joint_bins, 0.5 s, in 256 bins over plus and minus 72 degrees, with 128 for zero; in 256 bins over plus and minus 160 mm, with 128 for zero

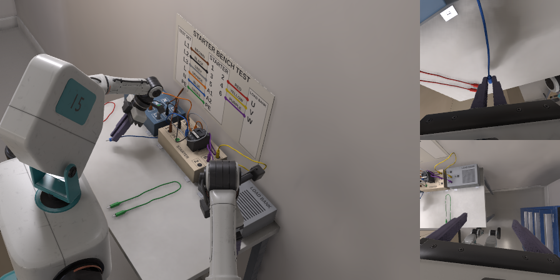R joints 134 55 -88 106 -58 103 -112, 384 -217 404, 22 17 -96, -13 -97 -20, 128. L joints 95 48 -126 50 106 -102 -15, 409 526 59, -55 12 -83, -21 -98 0, 13. Torso joints 393. Base. Camera -58 -731 1309, 43 59 -68, 85 -51 10

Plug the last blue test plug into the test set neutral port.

128 128 128 128 128 128 128 255 139 134 139 116 128 135 129 0 128 128 128 128
